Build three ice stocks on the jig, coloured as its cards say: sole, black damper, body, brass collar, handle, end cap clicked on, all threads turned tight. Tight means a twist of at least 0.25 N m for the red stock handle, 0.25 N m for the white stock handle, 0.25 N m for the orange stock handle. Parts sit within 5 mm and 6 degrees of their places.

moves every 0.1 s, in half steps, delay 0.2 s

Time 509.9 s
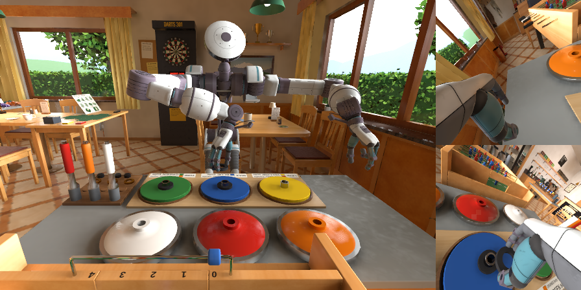C517 R508592474499600500440500420060t522516653i530597654m505597654e416504491 L652582458500600500465500594035t521480653i521404655m508446593e680508591

R613490493500486500500
R613492493500488500500
R613494493499488498500
R612502491499486498500
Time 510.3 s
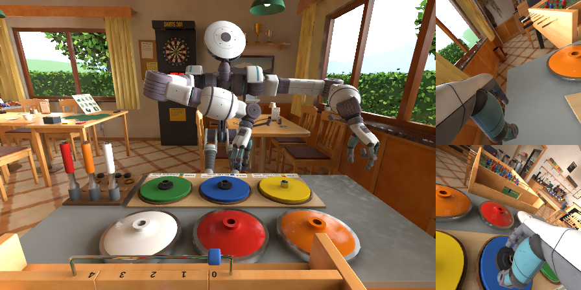C517 R531590472499600500448500414060t522516653i530597654m505597654e437505486 L652582458500600500465500594035t521480653i521404655m508446593e680508591

R611510492499486498500
R599522492499486498500
R581534493499486498500
R553542495499486498500
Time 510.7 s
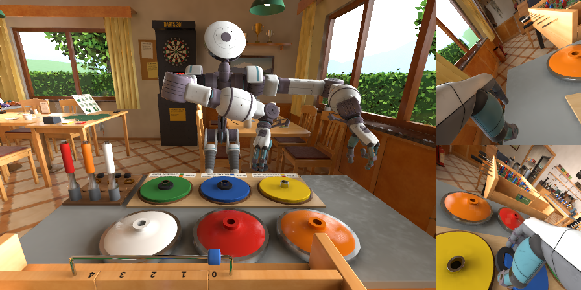C517 R554592471499600500456500410060t522516653i530597654m505597654e457507484 L652582458500600500465500594035t521480653i521404655m508446593e680508591

R529542498499488498500
R508532498499490498500e498524501
R501518497499492498500e489526501
R498508501
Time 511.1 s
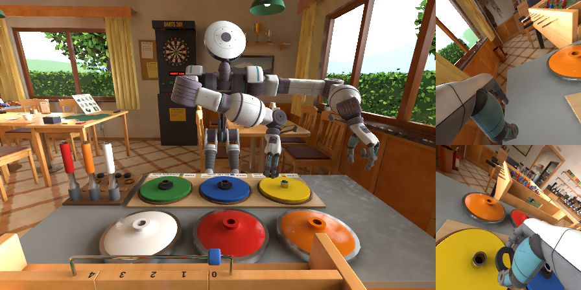C517 R562600470499600500464500407060t522516653i530597654m505597654e463512485 L652582458500600500465500594035t521480653i521404655m508446593e680508591

R500504500
R500502500499500498500
hold
hold
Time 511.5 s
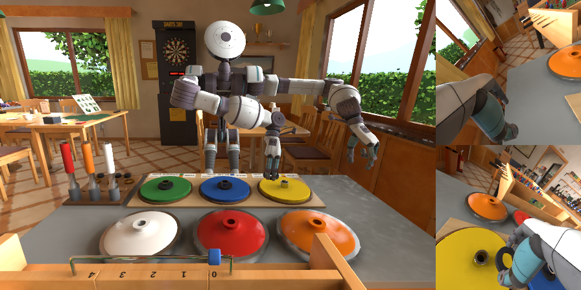C517 R562601470500600500466500406060t522516653i530597654m505597654e462514485 L652582458499600500465500594035t521480653i521404655m508446593e680508591

hold
R511500499
R524502498
R543504494
R554506494e543532508
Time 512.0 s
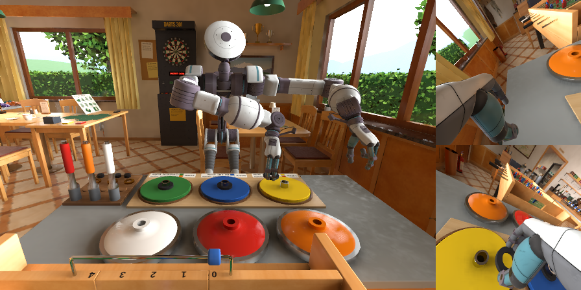C517 R563602470500600500466500406060t522516653i530597654m505597654e463514485 L652582458500600500465500594035t521480653i521404655m508446593e680508591

R557506495e543552510
R551510496e537562513
R538512494e527550512
R523514496e518540511
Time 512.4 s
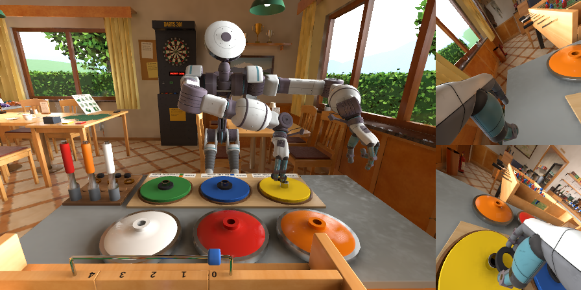C517 R573603469500600500466500406060t522516653i530597654m505597654e472523487 L652582458500600500465500594035t521480653i521404655m508446593e680508591

R511514499e507534508
R504512500e499532507
R500510500e497532506
R497510499e494530506
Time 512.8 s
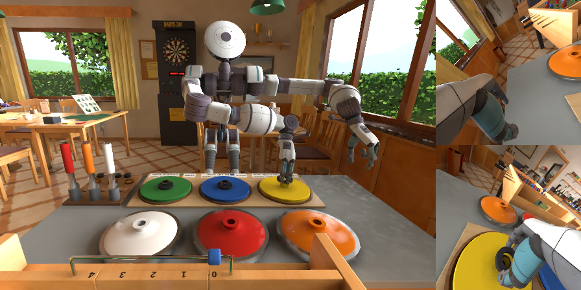C517 R578605468500600500466500406060t522516653i530597654m505597654e474530489 L652582458500600500465500594035t521480653i521404655m508446593e680508591

R498510501e497530506
R500510500e497528506
Re498518505
hold
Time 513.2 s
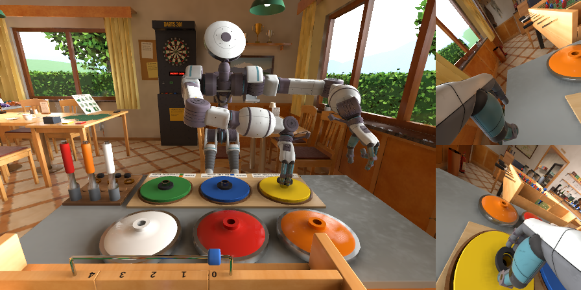C517 R577607468500600500466500406060t522516653i530597654m505597654e473536490 L652582458499600500465500594035t521480653i521404655m508446593e680508591

hold
hold
R500510500
R500520500
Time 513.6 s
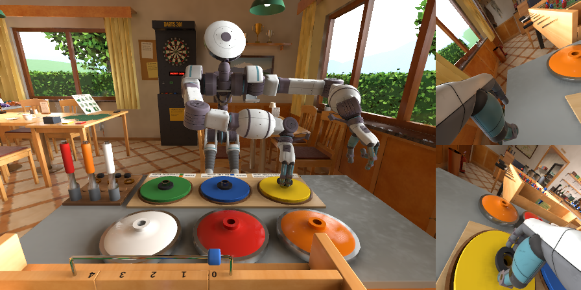C517 R577608468500600500466500406060t522516653i530597654m505597654e473537491 L652582458499600500465500594035t521480653i521404655m508446593e680508591

R500524500e501522506
R500520500t500509500i500495500m500497500e499528507
R498516501t500503500i500498500m500499500e499524507
R500510500t500499500i500501500m500501500
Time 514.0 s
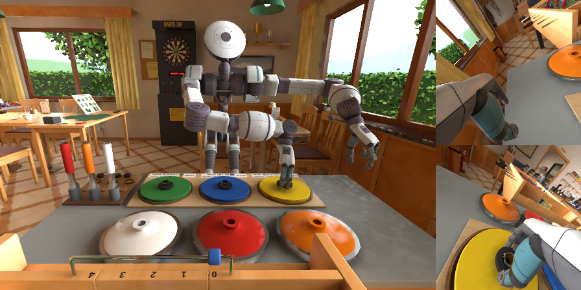C517 R577612468500600500466500406061t522516653i530597655m505597655e473541492 L652582458499600500465500594035t521480653i521404655m508446593e680508591

R500502500
R501500502i500501500m500501500
Rt500499500i500501500m500501500
R500496500t500497500i500503500m500503500
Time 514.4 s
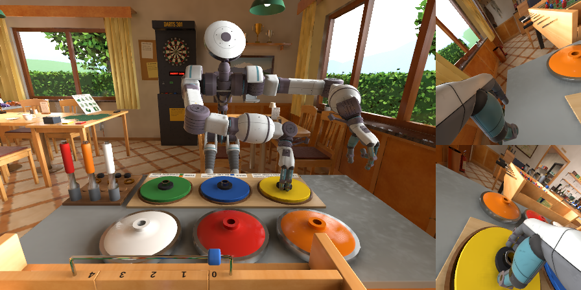C517 R577613468500600500466500406064t521514653i530598655m505599655e473542492 L652582458499600500465500594035t521480653i521404655m508446593e680508591

R500496500t500494500i500507500m500507500
R500496500t500492500i500510500m500509500
R500494500t500493500i500509500m501509500
R500490500
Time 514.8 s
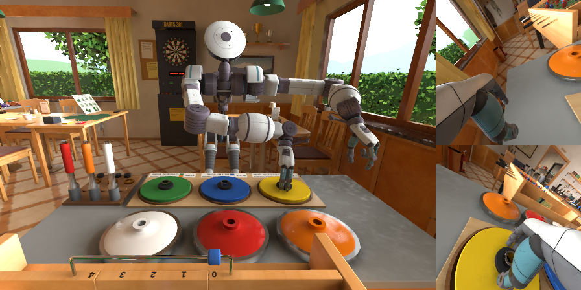C517 R577613468500600500466500406077t521509653i530606655m505606655e473542492 L652582458499600500465500594035t521480653i521404655m508446593e680508591

R500482500
R500474500
R500466500
R500462500
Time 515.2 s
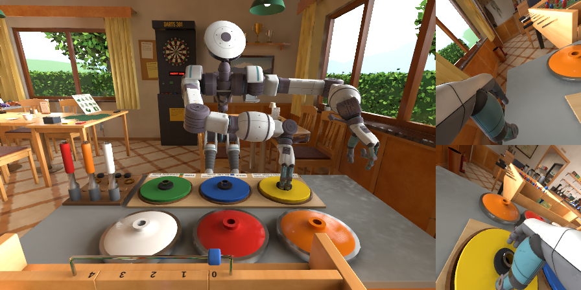C517 R578609468500600500466500406086t521505653i530611655m506611655e473540491 L652582458499600500465500594035t521480653i521404655m508446593e680508591

R500468500
R500476500
R500488500
hold
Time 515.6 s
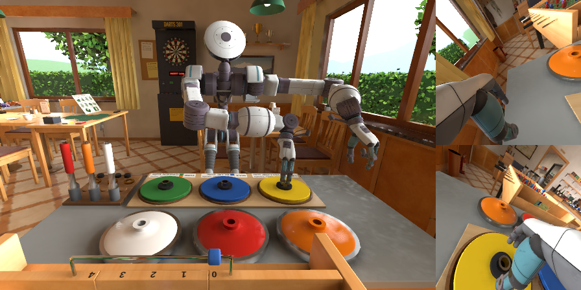C517 R577603468500600500466500406086t521505653i530611655m506611655e472537490 L652582458499600500465500594035t521480653i521404655m508446593e680508591

hold
Ri499501500
Rt500498500i498504500m500494498
Rt500492500i496509500m500473489
Rt500487500i494513500m501454468
Rt500487499i494510499m502455452
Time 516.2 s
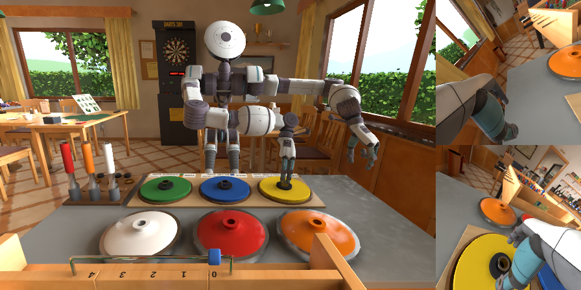C517 R577602468500600500466500406086t521503653i529614655m506606653e473536490 L652582458499600500465500594035t521480653i521404655m508446593e680508591

Rt500490498i496508498m502474455
hold
Rm501498490
Rm500500496
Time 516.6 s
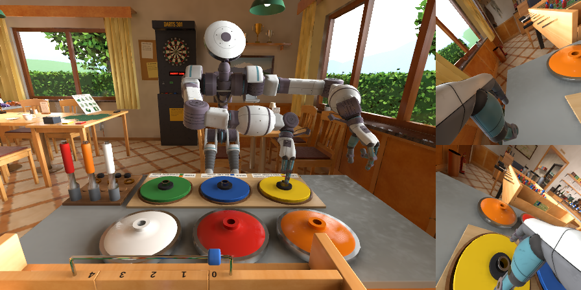C517 R577602468500600500466500406082t521488652i522626654m508555599e473536490 L652582458499600500465500594035t521480653i521404655m508446593e680508591

hold
hold
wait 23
R495490498t500507502i499498501 L488502495500502500500
R486480496500502500500t500510501i499495501 L473502488500504500500
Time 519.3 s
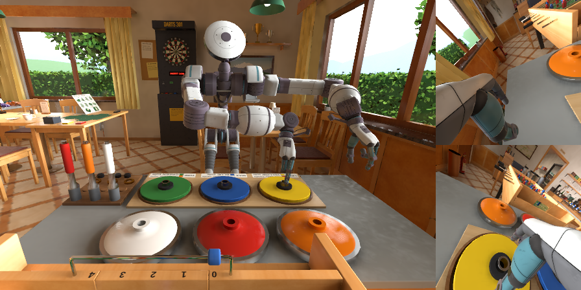C517 R577602468500600500466500406085t521486652i522628653m508554593e473536490 L652582458499600500465500594035t521480653i521404655m508446593e680508591

R469474490499504498500t500512501i499492501 L454504480500508500500
R452476484499506498500t500511500i500491501e456454483 L441506474498510501500
R429480476499506498500t500510500i500491500e441420476 L425508465499510503500
R417482471501506497500t500510500i500490500e425428481 L410508459499510503500
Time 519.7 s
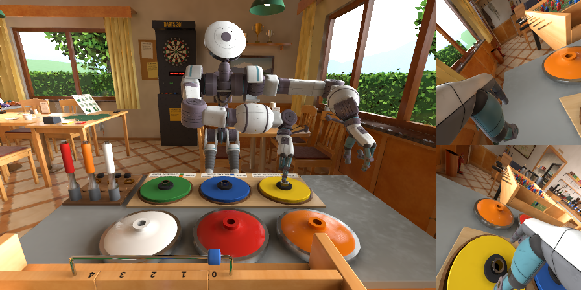C517 R572598466501600499464499407067t521500653i521619655m508554593e467532488 L644583454499600500470500595035t521480653i521404655m508446593e679511586

R404492469t500511500i500490500 L401508455501510502500
R399498468502504499500t500511500i500490500 L395508454499510503500
R398500466499506498500t500510500i500490500 L394510452499510503500
R399500468499506498500t500503500i500491500 L395512454498510501500e472526422
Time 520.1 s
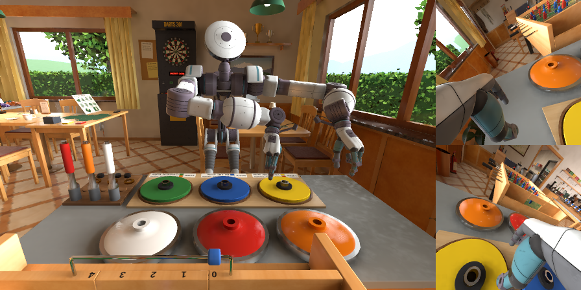C517 R554596460502600499461500408047t521513653i521606655m508554593e450522486 L624585446497600500476500597035t521480653i521404655m508446593e675517573

R400502469499506498500t500502500i500495500 L395510454498510501500e466528420
R399502468499506498500t500498500i500499500 L395508454499512503500e462530420
R398502466499506498500t500503500i500496500m500500499 L394510455499512503500e461528423
R399504468499504498500t500501500i500498500m501500500 L395512454499510503500
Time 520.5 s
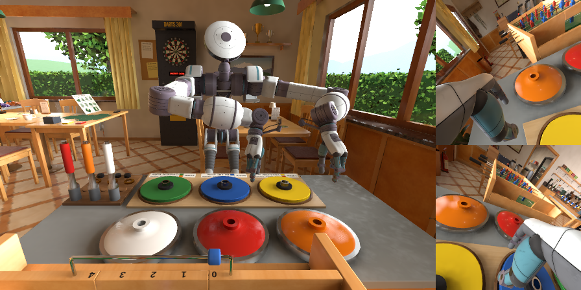C517 R533596454504600498457500410039t521517653i521598655m508554593e430520488 L603587436496600499484500599035t521480653i521404655m508446593e669523556

R399502468499504498500i500498500m500500501 L395510454499510503500
R399500468499506498500t500501500i500501500m500500501 L395508454499510503500
R399504468499506498500 L395510454499510503500e443524424
R399504468499506498500 L394510452499510503500e440520426
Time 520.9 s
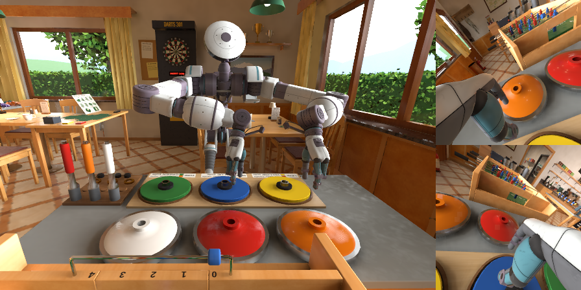C517 R512596447505600497454500411036t521519653i521596655m509554593e411519493 L581589427494600500491499600035t521480653i521404655m508446593e659529541

R399504468499506498500 L394510452498510501500e436520428
R397502469499506498500 L395512454498510501500e434522432
R397504469499504498500 L395512454499510503500e430520434
R399502468499506498500 L395508454499510503500e430514437
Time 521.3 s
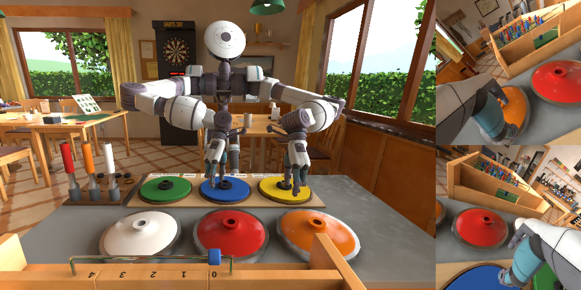C517 R492597441507600496451500413036t521519653i521596655m509554593e395517501 L559591417493600500498499600035t521480653i521404655m508446593e646533525

R399502468499506498500 L395508454499510503500
R399502468499506498500 L395510454499510503500
R399502468499504498500 L395510454498510504500
R400504469499504498500 L395510454498510504500e415510447
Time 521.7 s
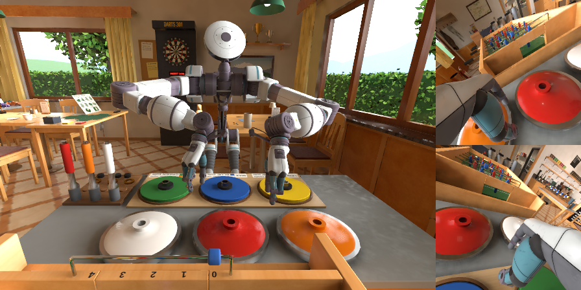C517 R471598434508600495447500415036t521519653i521596655m509554593e381516511 L538593408491600502505499600035t521480653i521404655m508446593e630536512

R399502468496506498500 L395510454498510501500e410504447
R399502468496506498500 L395508454498510501500e408502451
R399504468499506498500 L394510455499512503500e405506455
R399502468499506498500 L396508451498510504500e401504459
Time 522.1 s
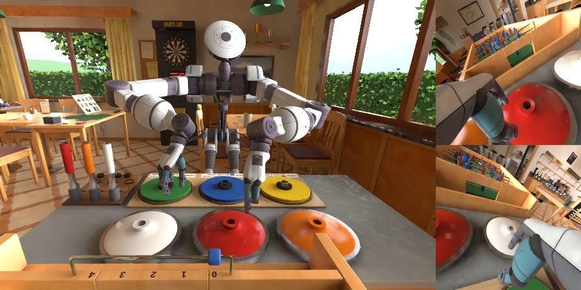C517 R450598428509599494444500417036t521519653i521596655m509554593e370515520 L516595398490599502513499599035t521480653i521404655m508446593e611538501

R400502469497506499500 L396510451499510503500e394504463
R399502468496504498500 L397510453499510503500e392502467
R399506468498504497500 L395512454498510504500e389498471
R400506469499506498500 L397512453498510504500
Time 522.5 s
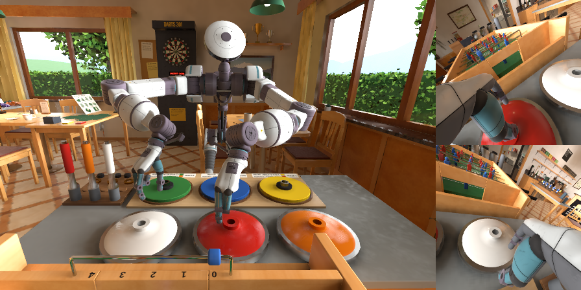C517 R430599421510599493441500419036t521519653i521596655m509554593e363514528 L495597389488599504520499598035t521480653i521404655m508446593e589538493

R408508472497506499500 L405512455498510504500
R420512476497506499500 L418516461498510501500
R438514480497506499500 L438518471498508501500
R457514485497506499500 L456518479498508504500
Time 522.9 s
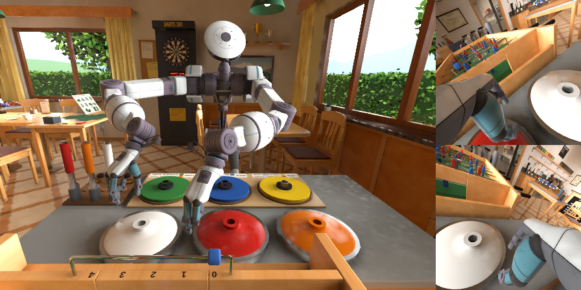C517 R411601415511599492438500421036t521519653i521597655m509554593e359514533 L475600380486599505528499596035t521480653i521404655m508446593e565538490

R477514492497504499500e498500504 L479518487498508504500
R492512498 L493514492498506501500
L499506498
R500502500500502500500 L500504500
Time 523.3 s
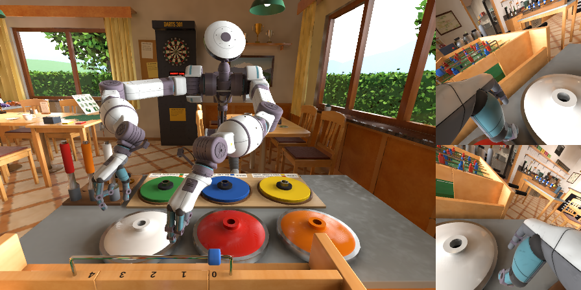C517 R405603413512599490436500423036t521519653i521597655m509554593e358515534 L469603377485599505533500594035t521480653i521404655m508446593e555538490

R500500500
hold
hold
hold
R500512500 L500510500
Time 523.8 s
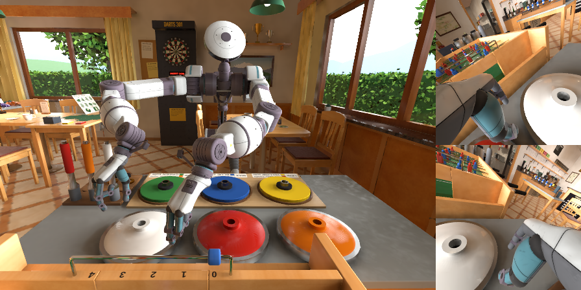C517 R405604413512599490436500424036t521519653i521597655m509554593e358515534 L469604377485599505533500594035t521480653i521404655m508446593e555539490

R501524497 L497522499
R501542497 L496538500
R501550497 L495550498
R500556500 L497556499
R500552500 L498550501e480508505
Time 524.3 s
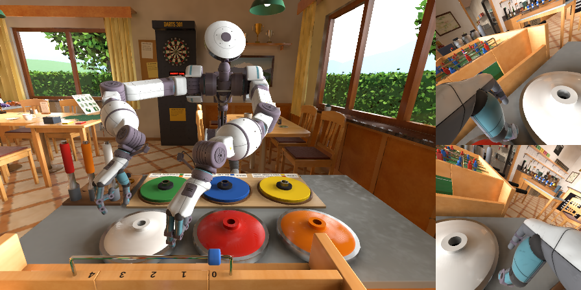C517 R405610413512599490436500424036t521519653i521597655m509554593e360518532 L468609377485599505533500594035t521480653i521404655m508446593e551542491

R500542500 L503538501e487500501
R502528499 L498526501e488498500
R506520499 L495520503
R513514495 L488514507
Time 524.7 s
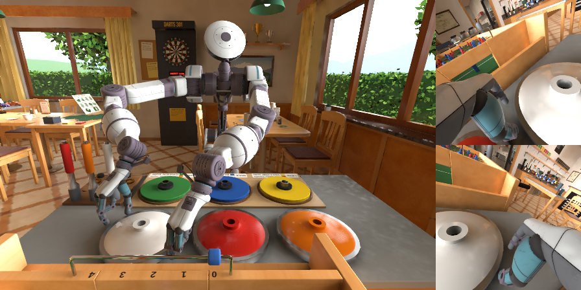C517 R405619413512599490436500424036t521519653i521597655m509554593e361522531 L468619377485599505533500594035t521480653i521404655m508446593e548543492

R521506488 L481506511
R528506484 L472506516
R533506481t502500500 L464506518
R535506480t505501501i500498500 L459506521t502498500i500502500
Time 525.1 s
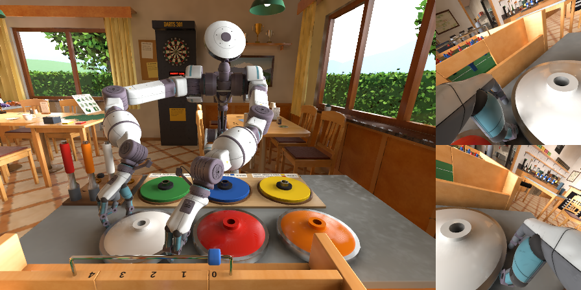C517 R407621411512599490436500423035t518520653i521597655m509554593e364523529 L465620379485599505533500594035t520480653i521404655m508446593e546543492

R538506478t508503501i501496500m500500499e523504476 L456506523t506497500i500504499
R544506477t509508500i501490499m500500497e525502472 L449506524t509493500i502510499m500500497
R544506477t511513499i502484498m500499496 L448506522t510489500i502517499m500501496
Rt512513499i503481498m500500496 Lt511484499i503524497m500500496
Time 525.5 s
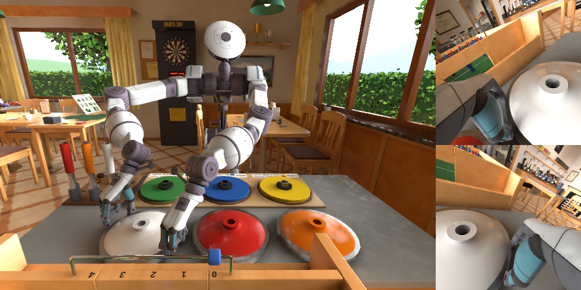C517 R409621410510599491434500425035t510521652i521599655m509554593e366523526 L463620381487599504531500595033t511477652i520400655m508446593e546544492

Rm500500496 Lt512484499i504525497m500500496
Rm500500496 L450506521m500500496
Rm500500496 Lt512487499i503524497m500500496
hold
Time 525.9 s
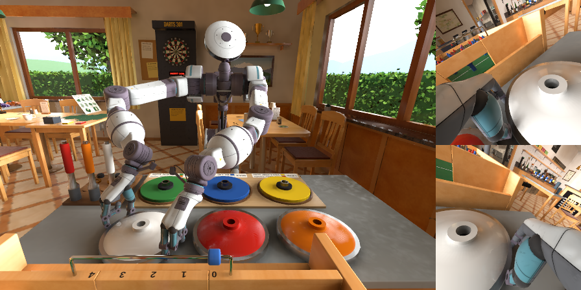C517 R410621410510599491432500426032t508525651i520600655m509554587e367523525 L463620381487599504529500596031t510474652i520399655m508446587e546543492

R540504482m500500496 L450504521t512489499i503522497m500500496
R540502482 L448502522t512490499
R542498481m500500496 L448498522i503522498m500500497
R542492481 L447492523m500499498
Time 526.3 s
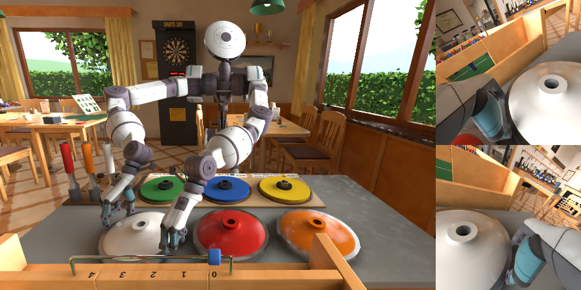C517 R410621409509599491432500426032t508525651i520601655m509554582e367523525 L463620381487599504529500596031t509473651i520398655m508446582e546543492

R543484483m500501498 L448484525
R543476483 L449476524501512506500t513489499i504524497m500498498
R544462484 L449462524t513487499i504526497
R545448486 L450448526t513486499i504527497e501478493
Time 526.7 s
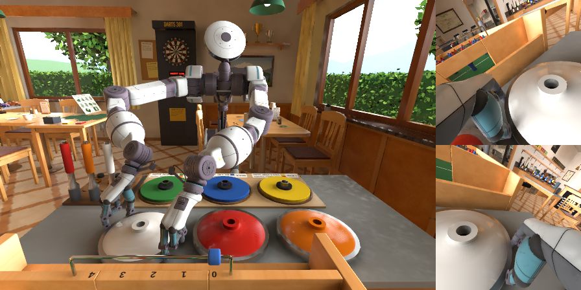C517 R410621409509599491432500427032t508526651i520601655m509555579e366523525 L463620381488599504528500596031t509473651i520397655m508445580e548543492

R547430489 L456432527
R553418493 L463422532
R567412496 L480420537
R583412501 L497418539i504528496
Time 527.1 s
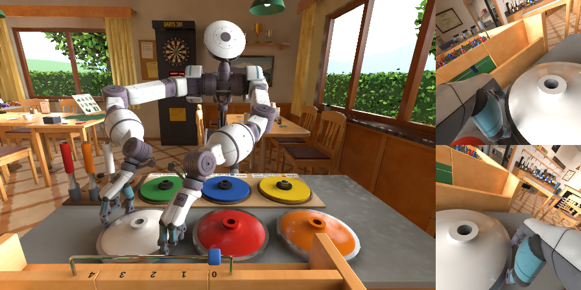C517 R410615409509599492432500427032t508527651i520602655m509555579e365520526 L463614380488599504529499596031t509471651i520397655m508444578e552539490

R606418509 L523424544t513487498i504529496
R623426515e519476473 L541432552e606482500
R636440522e529480465 L557446555e614486507
R640450524 L560454558e611490513
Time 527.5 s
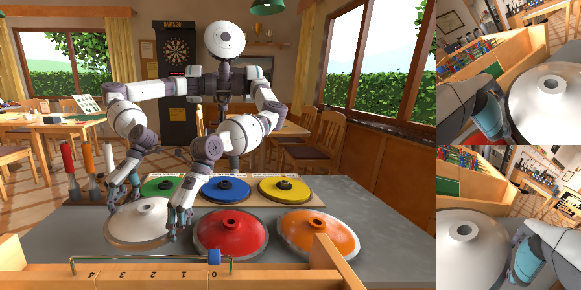C517 R420603412510599491432500427031t508527651i520602655m509555579e366516525 L473602384488599504529500596031t509471651i520397655m508444578e571536490

R639462527 L563466559e607498522
R638468528 L563470559e603498527
R638470528 L565476558e597498530
R639472529 L567478557
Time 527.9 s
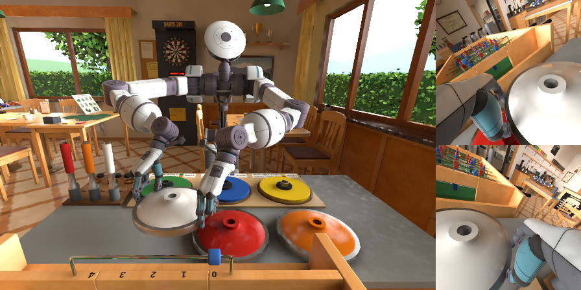C517 R441599419510599491432500426031t508527651i520602655m509555579e372515518 L493597390487599504529500596031t509471651i520397655m508444578e595534494

R638472528 L568476556
R636472529 L568476556
R636472529 L567476554501510506500e584490542
R634472530495490496500 L567478554e580486544
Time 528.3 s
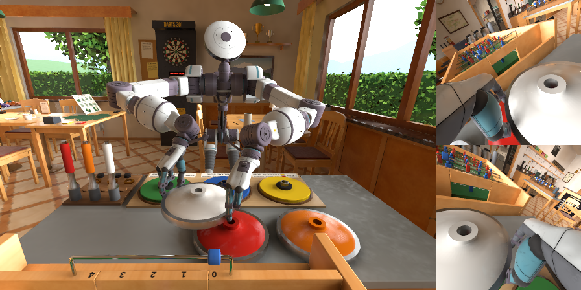C517 R462598426510599491432500426031t508527651i520602655m509555579e381517510 L515596397487599504529500596030t510471651i520397655m508444578e615535502

R634474530 L569476553e578486548
R632474531 L569478553t513489499i504527497e575492552
R632476531 L571480552e572492554
R631480529 L570484550e567490554
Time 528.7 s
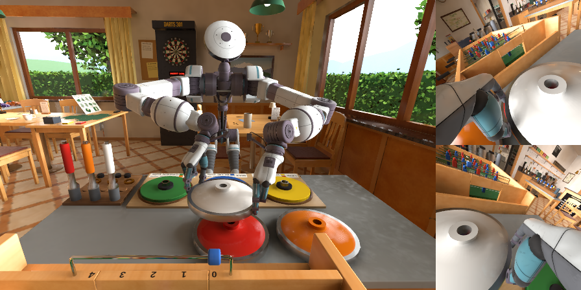C517 R483597433510599491433500426031t508527651i520602655m509555579e394519502 L536596405487599505529499596030t510471651i520397655m508444578e632532513

R623484527 L564488549
R612490524 L553494546
R590494518 L532500540
R572498510 L512502530
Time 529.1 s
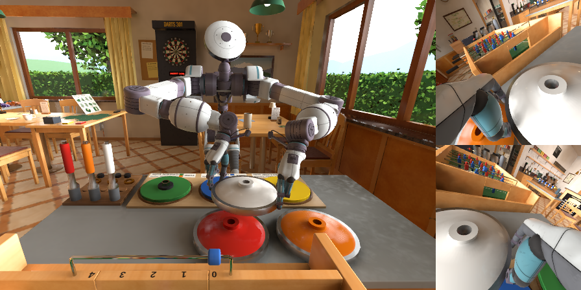C517 R503597440510599491433500426031t509527651i520602655m509555579e409522495 L556596411487599505529499596030t510471651i520397655m508444578e645531524

R549496502 L490500522
R536494498 L476498518t512490499i504526497
hold
R525482495 L465486515
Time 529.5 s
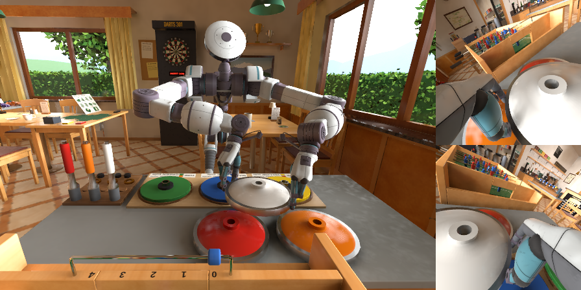C517 R512601443510599491433500426031t509527651i520602655m509555579e415525493 L565600414487599505529499596030t510471651i520398655m508444578e649532528

hold
hold
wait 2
R520478503 L457482525
R512478514 L447482537
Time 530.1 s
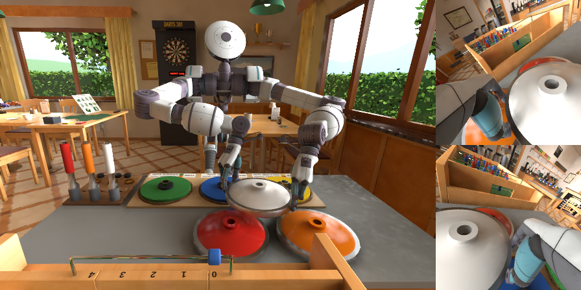C517 R512602443510599491433500426031t509527651i520602655m509555579e415525493 L565601414487599505529499596030t510471651i520398655m508444578e649532529

R502478529 L434484554e504496502
R493476541 L423484567
R482478554 L413484582
R475478565 L407484592
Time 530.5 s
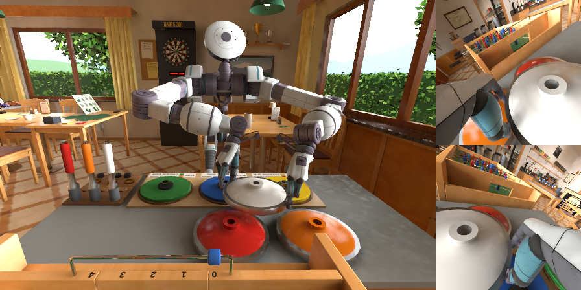C517 R508602449510599491433500426031t509527651i520602655m509555579e411525495 L561601421487599505528499596030t509471651i520397655m508444578e651532530

R472480569 L405486595
R471480570e453488522 L406486597
R471482570e453488522 L406488597
R472484569e453486522 L407488596
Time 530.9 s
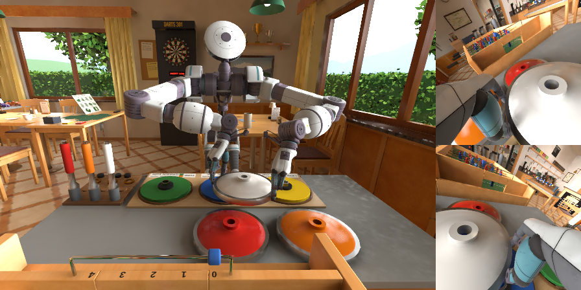C517 R497602465510599491433500426031t509527651i520602655m509555579e399526500 L550601436488599504528499596030t509471651i520397655m508444578e652534533

R473486566e465468515 L409492595
R475486560e470460512 L412488589
R480488550e473472513 L422492581
R489494538 L431498569
